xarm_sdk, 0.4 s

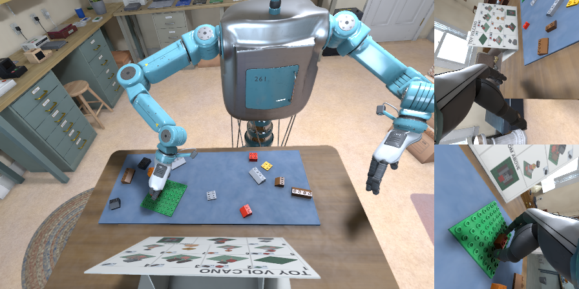R 494 -448 40, -11 -38 -92, 96 -28 0, 28, tips 14 16 124, 15 75 125, 6 44 67. L 561 241 157, 28 20 -94, -57 82 0, 96, tips 15 12 123, 21 -106 124, 4 -106 125. Base. Camera 884 -181 685, -68 -6 -73, 1 100 -9
right.set_servo_cartesian([493.6, -447.9, 39.6, -180.0, 23.1, 73.9])
right.set_gripper_position(252)
right.move_thumb(14.4, 15.8, 124.1)
right.move_index(14.8, 74.5, 125.1)
right.move_middle(6.5, 44.0, 66.6)
left.set_servo_cartesian([561.0, 241.2, 156.7, -180.0, 20.2, -145.0])
left.set_gripper_position(850)
left.move_thumb(15.2, 11.9, 123.1)
left.move_index(21.2, -105.6, 124.3)
left.move_middle(4.1, -106.1, 125.3)
base.move(0.0, 0.0, 0.0)

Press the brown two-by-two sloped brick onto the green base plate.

right.set_servo_cartesian([491.4, -385.1, 56.1, -179.9, 22.4, 100.7])
right.set_gripper_position(306)
right.move_thumb(15.2, 13.0, 124.3)
right.move_index(15.0, 80.0, 125.1)
right.move_middle(6.5, 43.8, 73.4)
left.set_servo_cartesian([561.0, 241.2, 156.4, -180.0, 20.2, -145.0])
base.move(0.0, -0.2, 0.0)
